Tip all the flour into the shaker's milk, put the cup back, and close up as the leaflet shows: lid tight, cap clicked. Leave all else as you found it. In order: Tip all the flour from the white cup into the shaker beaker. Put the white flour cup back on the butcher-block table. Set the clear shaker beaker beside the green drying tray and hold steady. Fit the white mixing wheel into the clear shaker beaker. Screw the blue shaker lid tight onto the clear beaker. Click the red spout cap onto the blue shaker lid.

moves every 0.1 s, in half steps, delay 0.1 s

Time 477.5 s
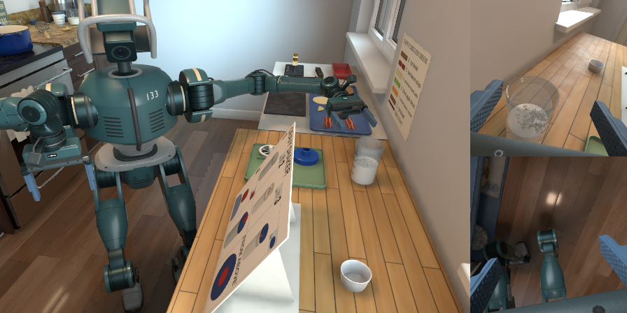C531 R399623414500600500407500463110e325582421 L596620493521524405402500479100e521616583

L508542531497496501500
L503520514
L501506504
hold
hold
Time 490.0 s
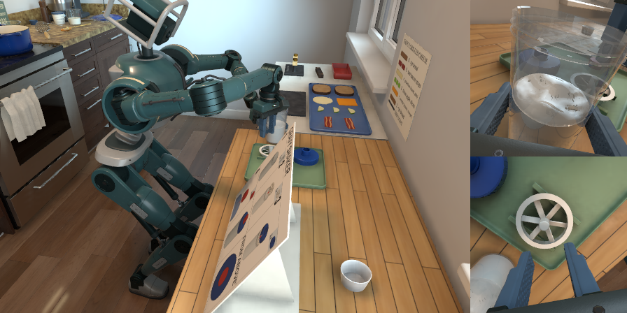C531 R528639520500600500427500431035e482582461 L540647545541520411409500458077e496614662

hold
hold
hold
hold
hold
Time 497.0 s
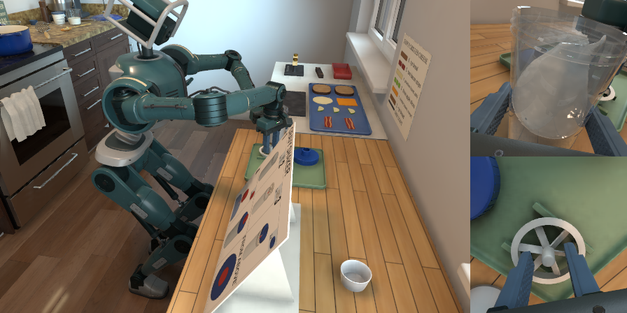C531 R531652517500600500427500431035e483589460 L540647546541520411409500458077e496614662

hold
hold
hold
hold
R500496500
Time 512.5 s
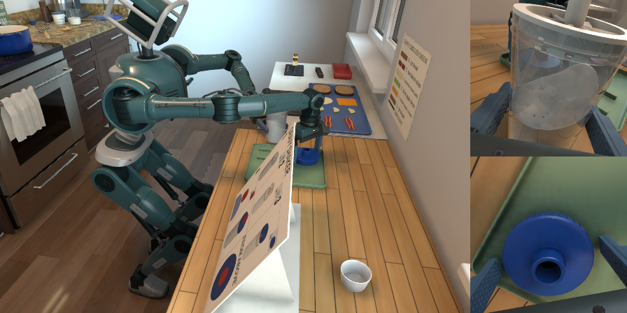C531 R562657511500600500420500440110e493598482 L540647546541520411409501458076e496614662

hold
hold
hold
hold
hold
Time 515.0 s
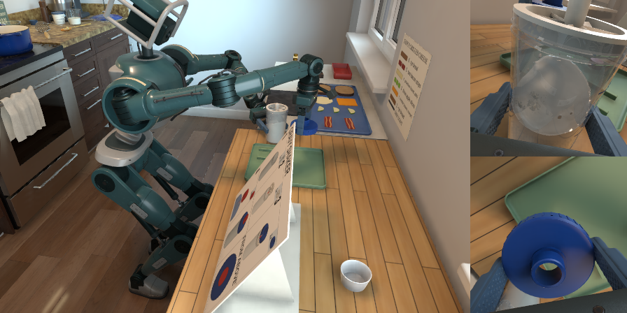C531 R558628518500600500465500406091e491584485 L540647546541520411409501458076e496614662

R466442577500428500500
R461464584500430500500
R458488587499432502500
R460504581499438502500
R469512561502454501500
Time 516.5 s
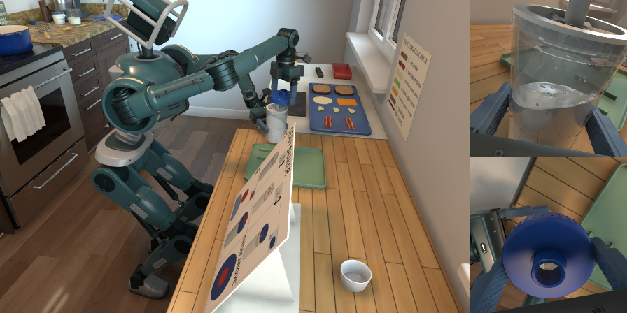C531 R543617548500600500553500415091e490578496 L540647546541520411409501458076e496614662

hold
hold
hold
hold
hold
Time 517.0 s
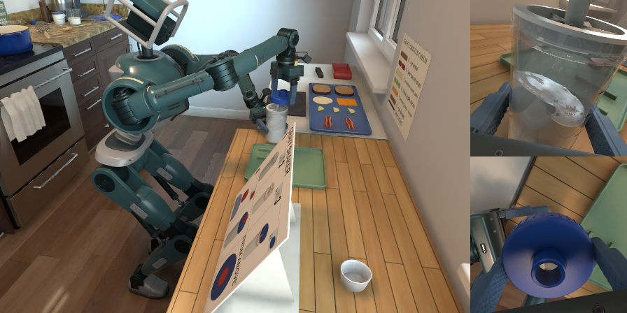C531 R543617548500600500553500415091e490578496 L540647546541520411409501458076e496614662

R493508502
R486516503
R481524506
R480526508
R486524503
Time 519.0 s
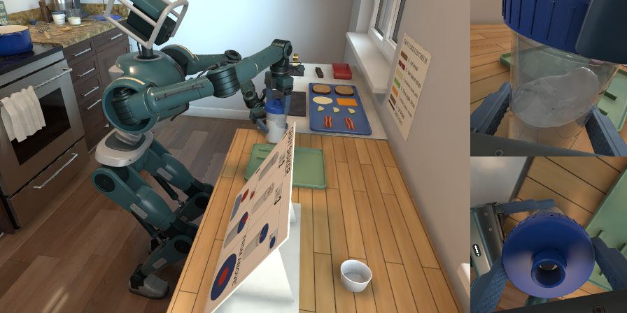C531 R538626549500600500553500415091e491581491 L540647546541520411409500458076e496614662

hold
hold
hold
hold
R499500502502506501500
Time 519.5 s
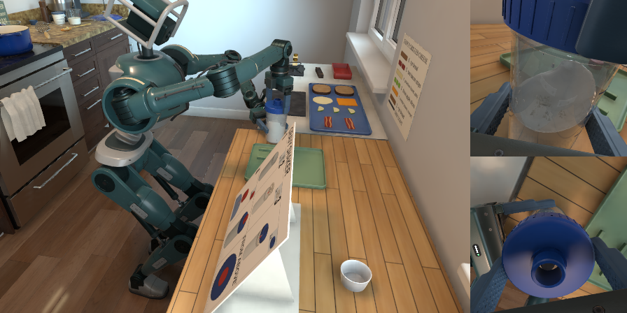C531 R538626549500600500553500415091e491581491 L540647546541520411409500458076e496614662

R500502500502540501500
R500504500502574501500
R500504500502590501500
R500506500502592501500
R500504500502594501500
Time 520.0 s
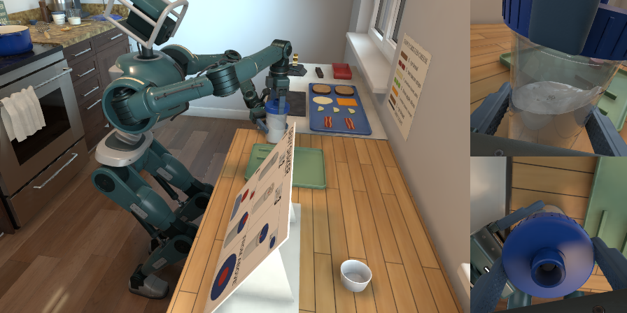C531 R538626549500600500510500401091e491580491 L540647546541520411409501458076e496614662

R500504500502594501500
R500506500502592501500
R500504500502592501500
R500504500502594501500
R500504500502592501500
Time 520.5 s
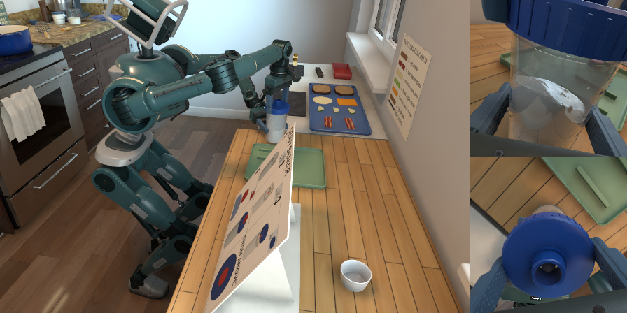C531 R538626549500600500429500429091e490578492 L540647546541520411409501458076e496614662

R500506500500592500500
R500504500500594500500
R501504498500594500500
R501504498500594500500
R499504497500592500500
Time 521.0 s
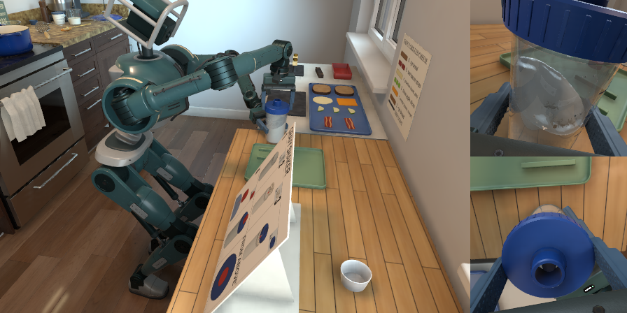C531 R539626549500600500400500509091e489576493 L540647546541520411409501458076e496614662

R499504497501594498500
R498504499500592500500
R500506500500594500500
R498504499500594500500
R498504499500594500500
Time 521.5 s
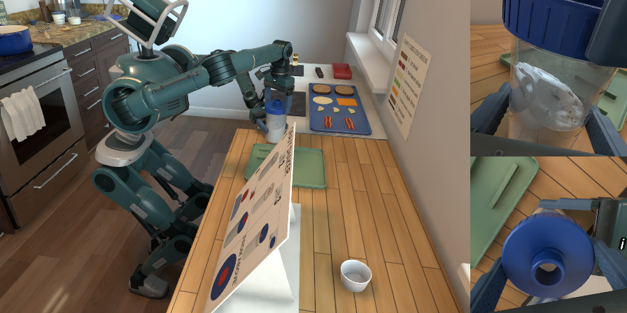C531 R539627549500600501443499582091e488573493 L540647546541520411409501458076e496614662

R498504499500592500500
R498504499500592500500
R498504499500594500500
R498506499500594500500
R498506499500592500500
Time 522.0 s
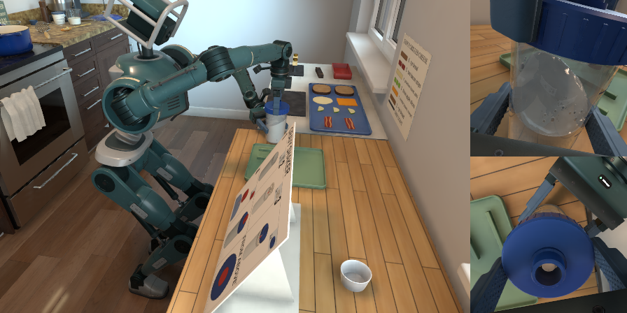C531 R539627549500600501528499596091e487570494 L540647546541520411409501458076e496614662

R498504499500592500500
R499504502500592500500
R499504502500592500500
R499504502500592500500
R500504500500592500500
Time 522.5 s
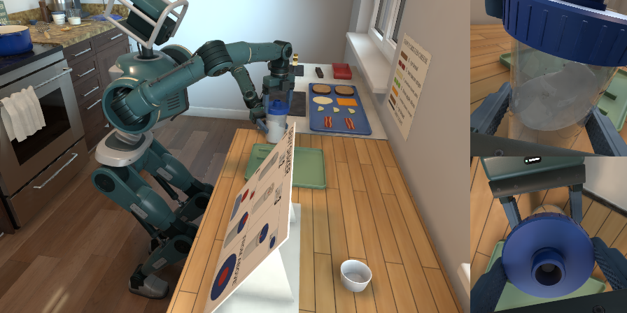C531 R539627549500600501591500541091e485566497 L540647546541520411409501458076e495614662

R500504500500592500500
R500504500500590500500
R500504500500562500500
R500504500500524500500
hold
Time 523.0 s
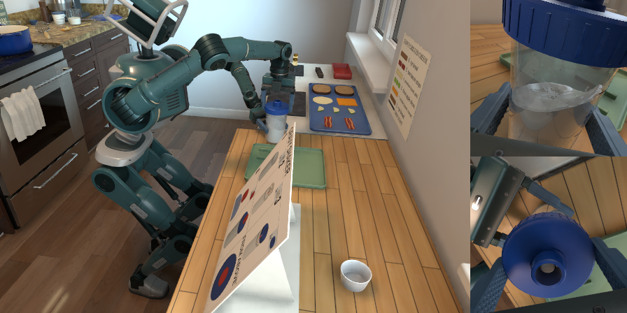C531 R538627549500600501594500465091e483563500 L540647546541520411409501458076e496614662

R500504500500500500500
hold
hold
hold
R500500500500500500513
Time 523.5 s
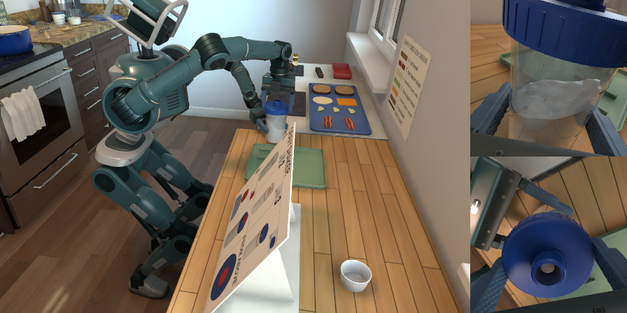C531 R538627549500600501593500462091e483563500 L540647546541520411409501458076e496614662

R500500500500498500500
R502500501500494500500
R503500499500486500500
R500500500500450500500
R500500500500412500500
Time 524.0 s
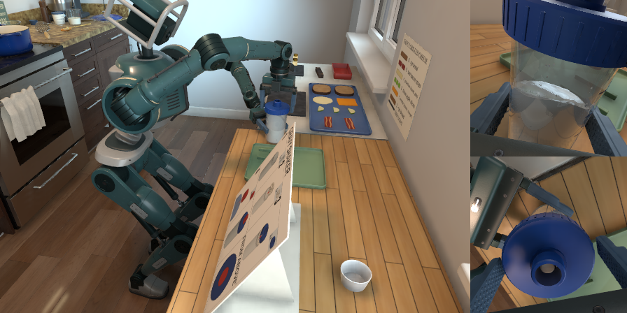C531 R538627549500600500594500467104e483563500 L540647546541520411409501458076e496614662

R500500500500396500500
R500502500500394500500
R500502500500390500500
R502502501500392500500
R500500500500392500500
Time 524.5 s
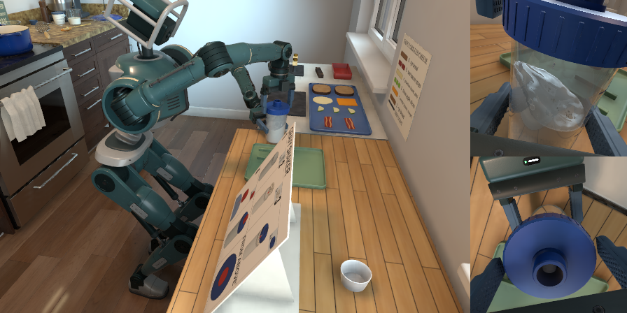C531 R538627549500600501583500556104e486568495 L540647546541520411409501458076e496614662

R500500500500392500500
R500502500498394499500
R502500501500394500500
R500500500500392500500
R500500500500394500500e504510495
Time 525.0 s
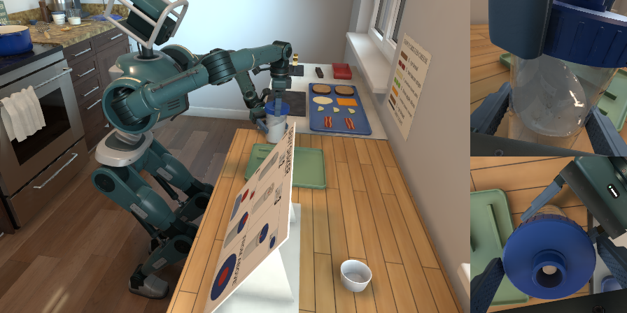C531 R538627549500600500496500600104e488573493 L540647546541520411409501458076e496614662

R500502500500394500500
R499502502500394500500
R500502500500392500500
R500500500500394500500
R502500501500394500500
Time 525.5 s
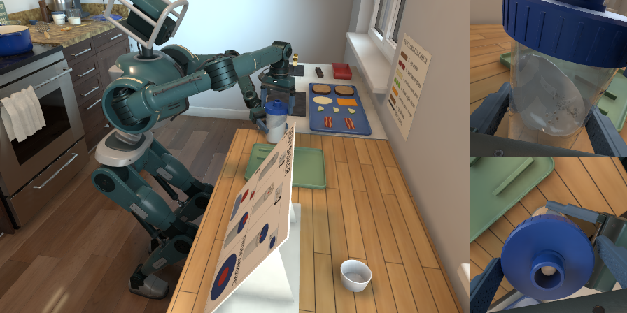C531 R538627549500600500413500549104e490577492 L540647546541520411409501458076e496614662

R500500500500392500500
R500500500500392500500
R500502500500392500500
R500502500500392500500e504506501
R502500501500400500500
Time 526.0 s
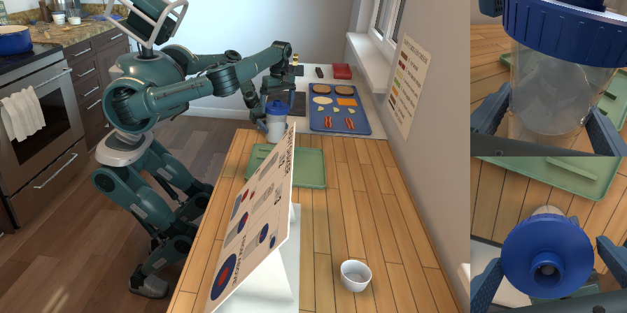C531 R538627549500600501412500452104e491581491 L540647546541520411409501458076e496614662

R502500501500436500500
hold
hold
hold
hold
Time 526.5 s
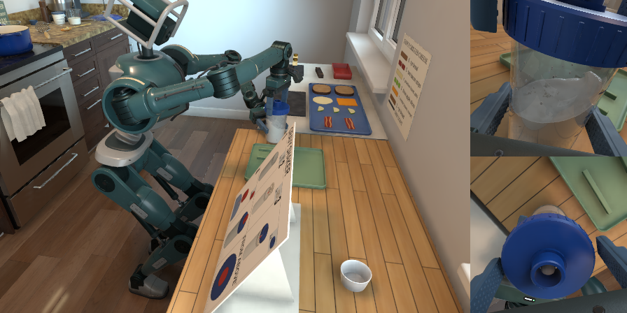C531 R538627549500600501444501417104e491581491 L540647546541520411409501458076e496614662

R500500500
R500500500500500500460
R500500500500500500460
R500500500500500500460
R500500500500500500460
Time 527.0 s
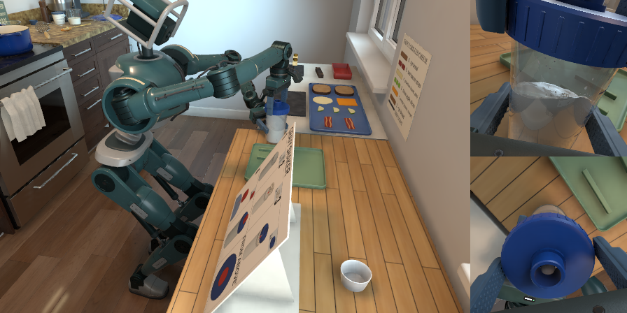C531 R538627549500600501444501417092e491581491 L540647546541520411409501458076e496614662

R500500500500500500490
R500502500500500500490
R500504500500500500490
R500506500
hold
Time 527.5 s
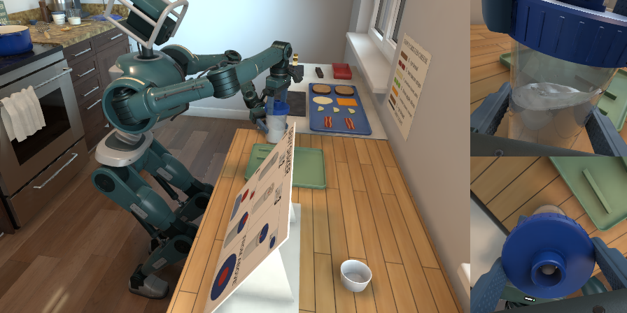C531 R538627549500600501444501417090e491581491 L540647546541520411409501458076e496614662

hold
R500506500500504500500
R500506500500536500500
R500506500500572500500
R501506498500590500500
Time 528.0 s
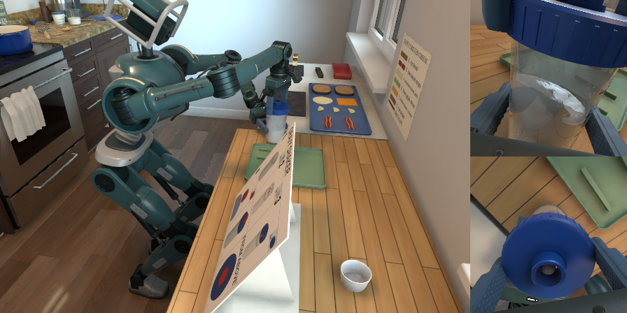C531 R538627549500600501436501423090e491581491 L540647546541520411409501458076e496614662

R501504498500594500500
R501504498500596500500
R501504498500596500500
R499504497500596500500
R499504497500596500500
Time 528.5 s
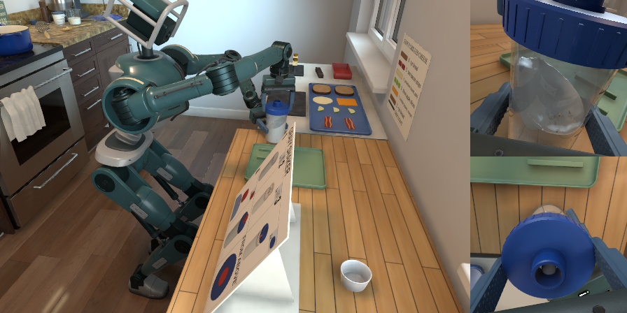C531 R539628549500600501400500498090e491579491 L540647546541520411409501458076e496614662

R499504497500596500500
R498504499500596500500
R498504499500596500500
R498504499499596502500
R498504499499596502500
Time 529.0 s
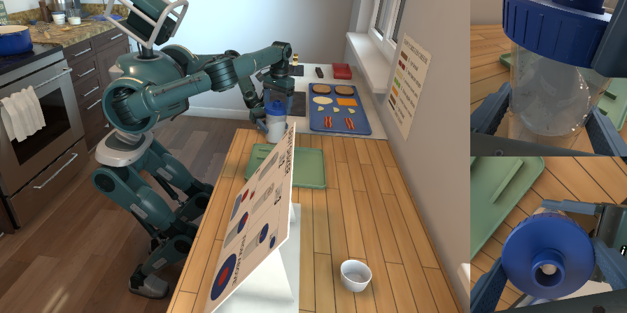C531 R539628549501600501435500576090e490576492 L540647546541520411409501458076e496614662

R498504499500594500500
R498504499500594500500
R498504499500596500500
R498504499500596500500
R498504499500596500500
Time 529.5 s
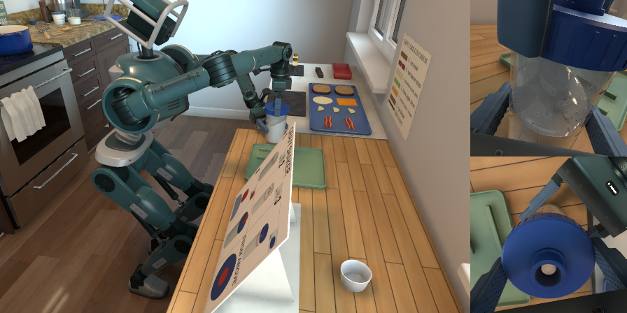C531 R539628549500600500518500598090e488574493 L540647546541520411409501458076e496614662

R498504499500588500500
R500504500500576500500
R500504500500568500500
R500504500500568500500
R500504500501568498500
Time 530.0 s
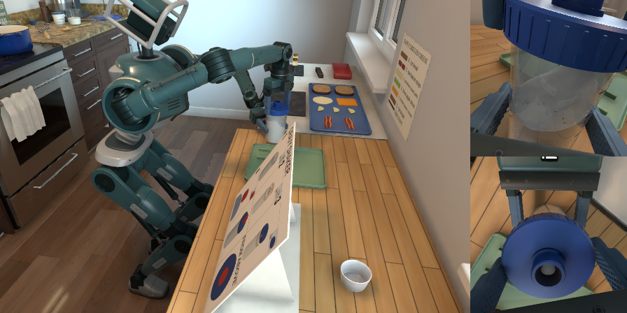C531 R539628549500600500581500559090e487571494 L540647546541520411409501458076e495614662

R500506500501568498500
R499504502501560498500
R501504503501544498500
R503500499500484500500 L502500501500498500500
L502498501
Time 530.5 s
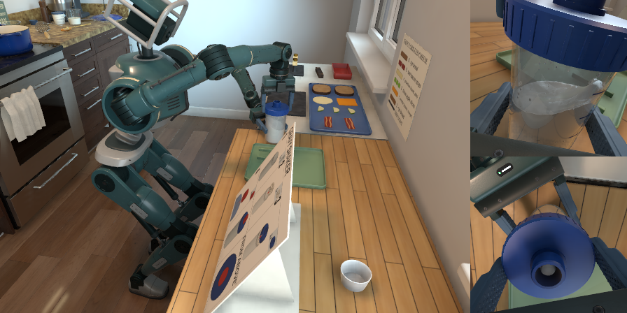C531 R538628549500600500599500514090e486569495 L539647546539521410408500461077e495615663

hold
hold
hold
hold
hold
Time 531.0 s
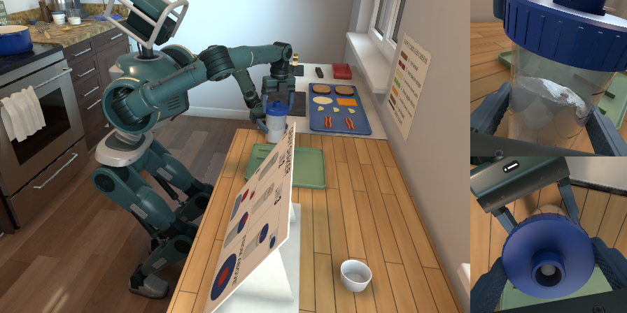C531 R538628549500600501597500525090e487569495 L539647546540521411409500459077e495614662

hold
hold
hold
hold
hold
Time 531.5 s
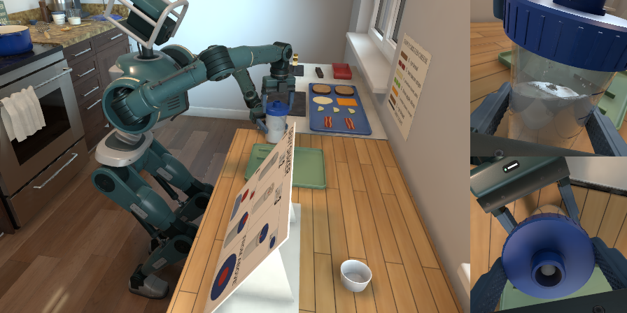C531 R538628549500600501597500525090e487569495 L539647546540521411409500459077e495614662

hold
hold
hold
hold
hold
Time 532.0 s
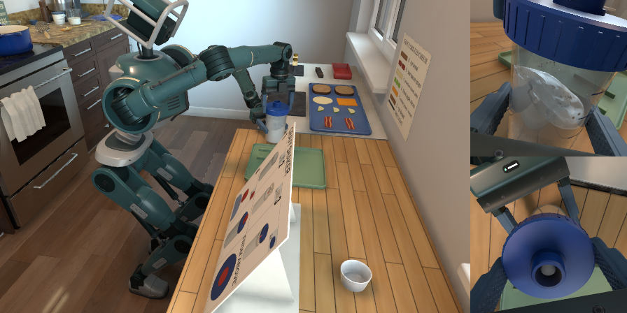C531 R538628549500600501597500525090e487569495 L539647546540521411409500459077e495614662

hold
hold
hold
hold
hold
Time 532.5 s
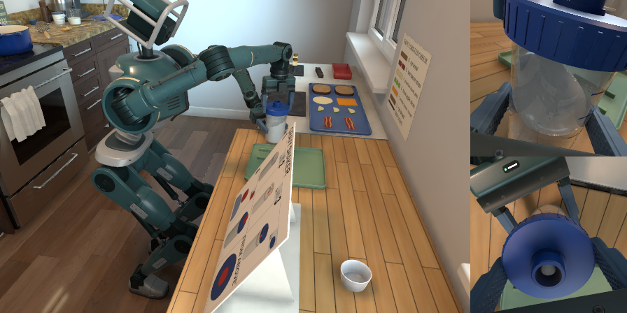C531 R538628549500600501597500525090e487569495 L539647546540521411409500459077e495614662

hold
hold
hold
hold
hold
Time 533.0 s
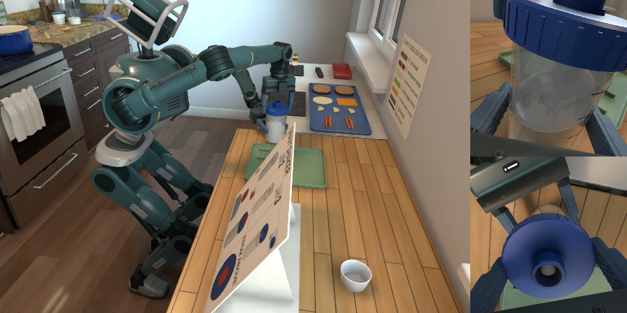C531 R538628549500600501597500525090e487569495 L539647546540521411409500459077e495614662

hold
hold
hold
hold
hold
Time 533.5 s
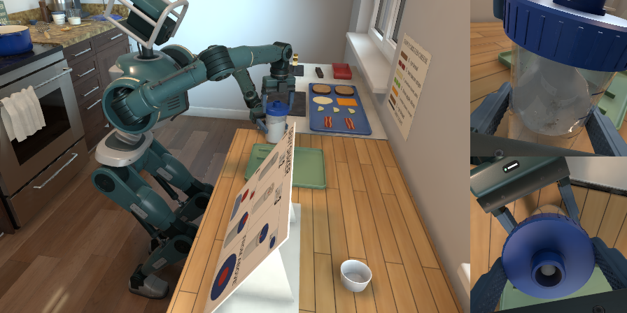C531 R538628549500600501597500525090e487569495 L539647546540521411409500459077e495614662

hold
hold
hold
hold
hold
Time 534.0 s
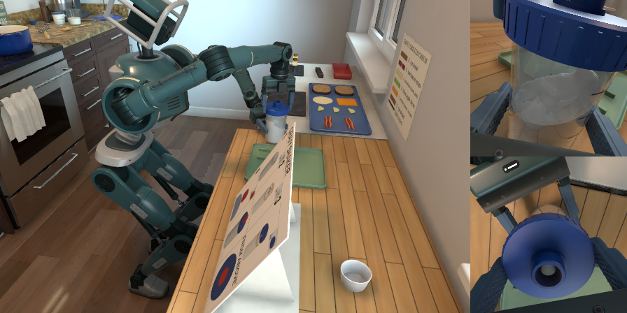C531 R538628549500600501597500525090e487569495 L539647546540521411409500459077e495614662

hold
hold
hold
hold
hold
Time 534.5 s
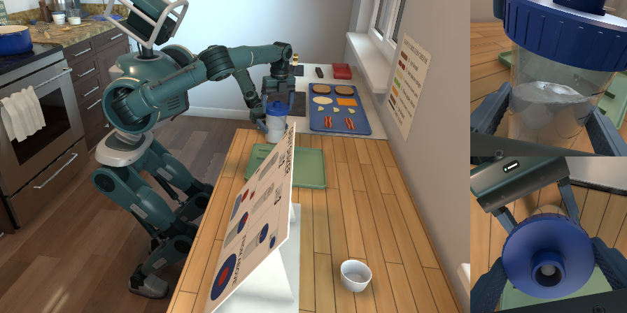C531 R538628549500600501597500525090e487569495 L539647546540521411409500459077e495614662

hold
hold
hold
hold
hold
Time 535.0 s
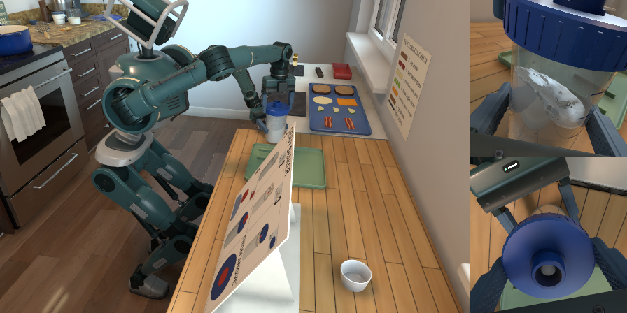C531 R538628549500600501597500525090e487569495 L539647546540521411409500459077e495614662

hold
hold
hold
hold
hold
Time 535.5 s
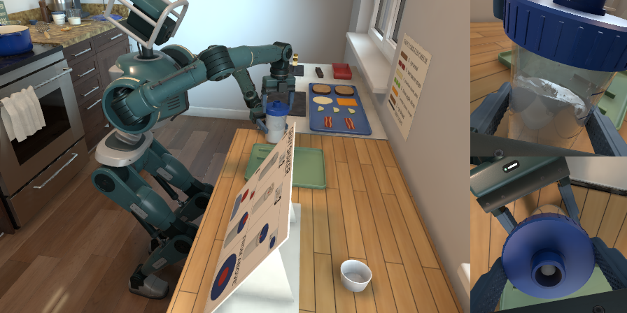C531 R538628549500600501597500525090e487569495 L539647546540521411409500459077e495614662

hold
hold
R500500500500496500513
hold
R500498500
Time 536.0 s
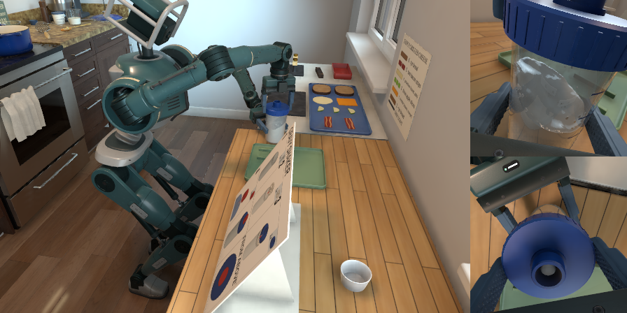C531 R538628549500600500597500525096e487569495 L539647546540521411409500460077e495614662

R498494499
R500486500
R500476500
R502458494
R504444484500498500500
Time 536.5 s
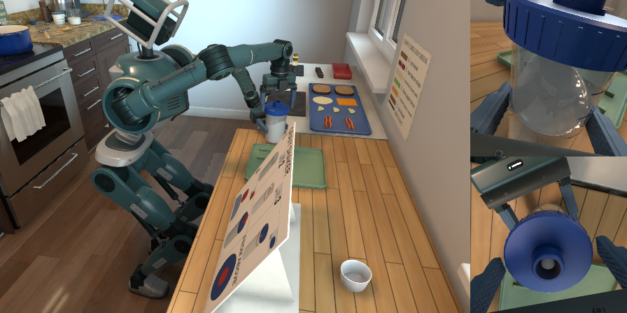C531 R538625548499600501596500527103e486568495 L539647546539521410408500460077e495615663

R506448460500494500500
R510466431500492500500
R510492406498490499500
R507516392498488499500
R503534391499488502500
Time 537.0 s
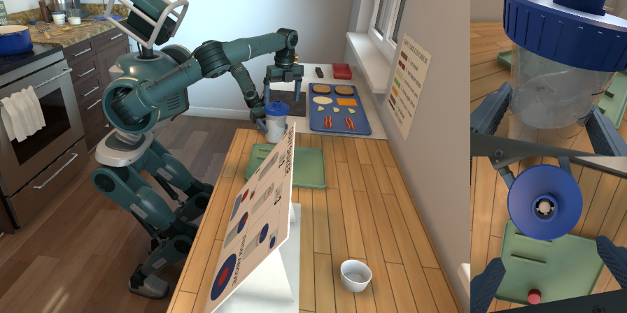C531 R541615534500600500595500532103e483565486 L539647546539521410408500460077e495615663

R499542389499488502500
R496548394500488500500
R494552394500488500500
R494554394498488499500e473522433
R494554398498488499500e472520441
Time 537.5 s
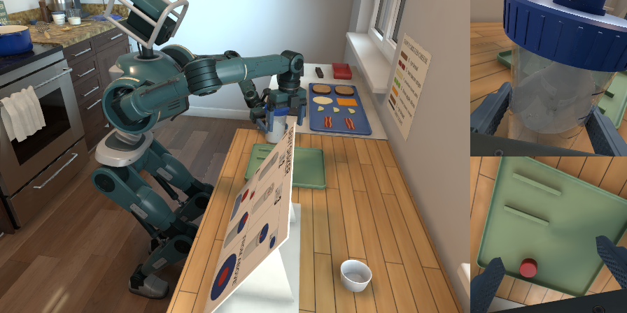C531 R541627505500600500590500543103e478571463 L539647546539521410408500460077e495614663

R492552399499488502500
R493546406499488502500
R495534430500492500500
R497520456498496499500
R497508480498498499500
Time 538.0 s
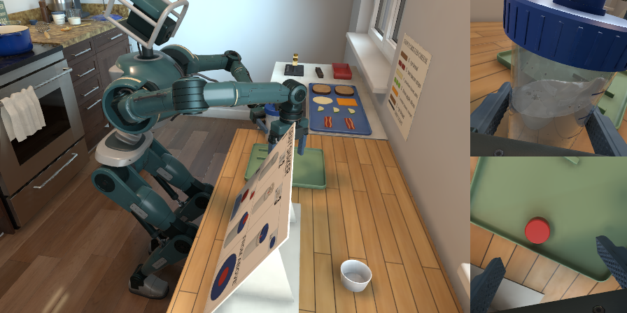C531 R540640480500600500585500552103e472577449 L539647546539521410408500460077e495614663

hold
R500500500
hold
hold
hold
